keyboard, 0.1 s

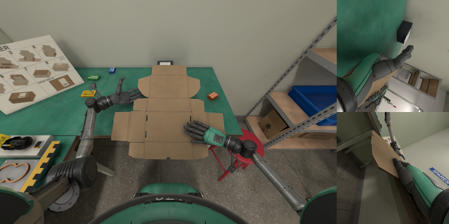R 159 553 274, -40 71 58, -84 -54 8, 29, tips 56 104 74, 27 142 99, 4 153 102, -18 145 97, -40 121 87. L -178 391 469, 86 -50 11, -32 -69 -65, 32, tips 101 -58 73, 21 -104 125, 4 -106 125, -13 -107 122, -29 -104 102. Base. Head 0 46. Camera 1307, 0 79 62, 100 0 0

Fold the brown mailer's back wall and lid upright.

R> little 0 1 -1 L> d7 r2 s1 x1
